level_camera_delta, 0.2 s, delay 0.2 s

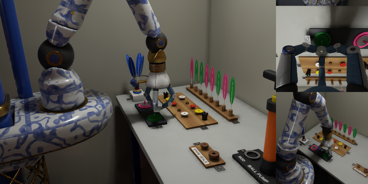R 53 424 956, 0 100 -1, 26 1 97, 28, tips 0 -24 132, 18 11 132, -19 10 132. Base. Camera 475, -2 35 94, 100 6 0

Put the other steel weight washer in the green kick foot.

R494502499500500500485t500502499i497496497m503499499 B500500500
